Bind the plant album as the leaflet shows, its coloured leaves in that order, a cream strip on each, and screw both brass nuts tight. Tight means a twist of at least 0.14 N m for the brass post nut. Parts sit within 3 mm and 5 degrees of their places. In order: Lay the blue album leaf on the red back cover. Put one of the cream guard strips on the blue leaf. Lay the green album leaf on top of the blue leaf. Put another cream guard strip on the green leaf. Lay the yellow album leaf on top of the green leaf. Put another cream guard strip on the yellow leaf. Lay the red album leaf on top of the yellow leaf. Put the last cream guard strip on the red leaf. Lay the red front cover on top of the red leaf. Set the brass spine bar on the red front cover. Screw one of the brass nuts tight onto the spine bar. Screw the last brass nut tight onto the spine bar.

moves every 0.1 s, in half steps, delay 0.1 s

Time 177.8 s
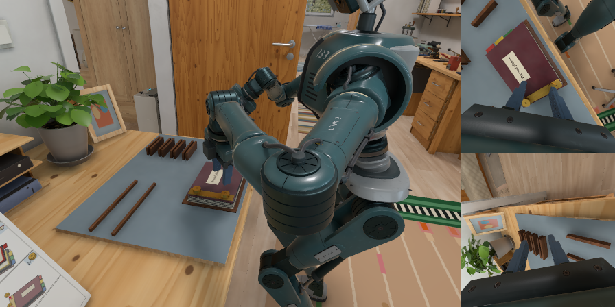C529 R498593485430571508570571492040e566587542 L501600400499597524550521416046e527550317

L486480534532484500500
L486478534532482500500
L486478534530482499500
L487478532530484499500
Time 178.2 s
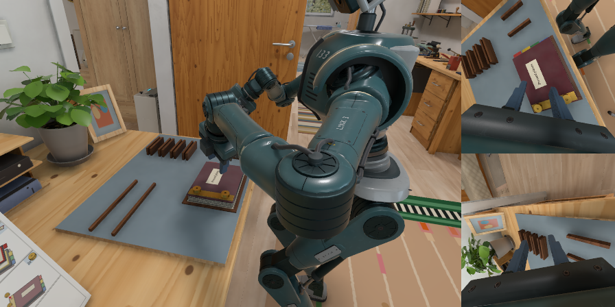C529 R498593485430571508570571492040e566587542 L498595408494589546561539431046e531548314

L486480530527486500500
L490486520520490500500
L493490513514494500500
L495496507
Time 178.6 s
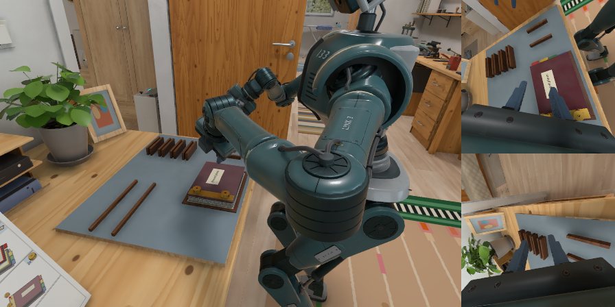C529 R498593485430571508570571492040e566586542 L495591414489579561567551446046e533548313

hold
L500500500
hold
hold
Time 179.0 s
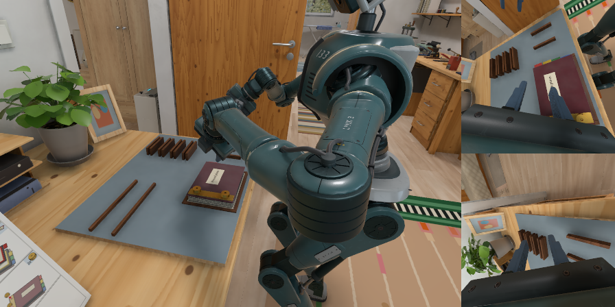C529 R498593485430571508570571492040e566586542 L495591415488576563568553449046e533548313

hold
hold
hold
hold
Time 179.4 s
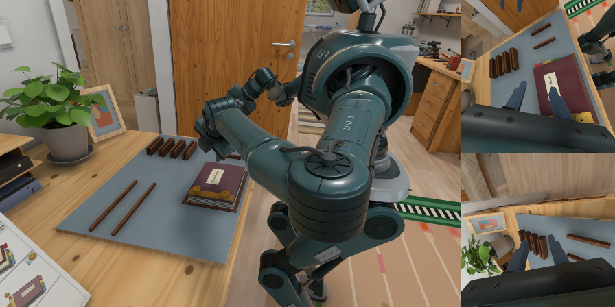C529 R498593485430571508570571492040e566586542 L495591415488577563568553449046e533548313

hold
hold
hold
hold
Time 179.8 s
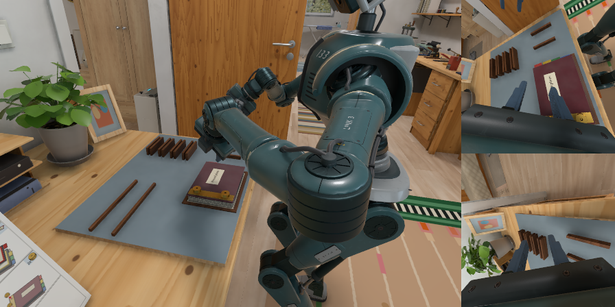C529 R498593485430571508570571492040e566586542 L495591415488577563568553449046e533548313

done
